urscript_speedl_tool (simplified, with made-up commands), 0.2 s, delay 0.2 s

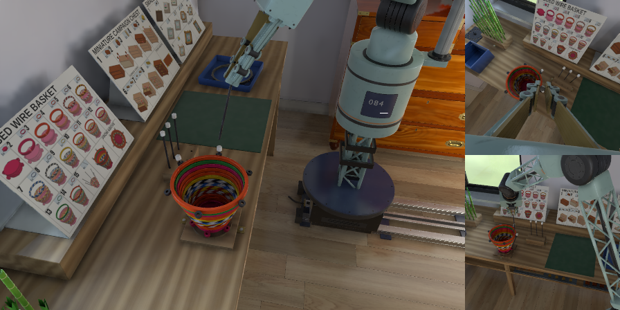R 6 428 783, -51 85 -13, -17 4 98, 13. Base. Camera 859, 0 66 75, 100 0 0

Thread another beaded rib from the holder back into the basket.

speedl(in_tool([-0.128, -0.112, -0.132, -0.04, 0.26, 0.13]), a=5)
rq_move(254)
set_base([0.000, 0.000, 0.00])
